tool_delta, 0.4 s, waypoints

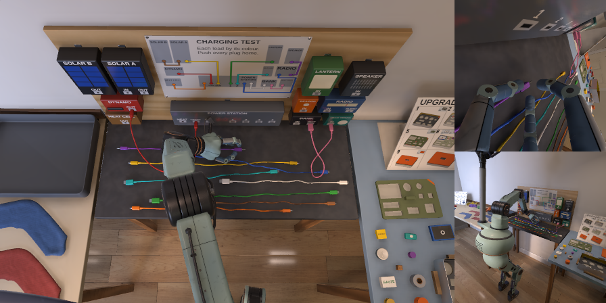R 35 1080 425, 78 59 20, 50 -40 -77, 26, tips 0 -21 146, 19 10 146, -18 10 146. Base. Camera 1877, 1 94 35, 100 -1 0

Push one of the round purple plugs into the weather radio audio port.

R493496516501500500498t500503500i498499500m502499500 B500500500
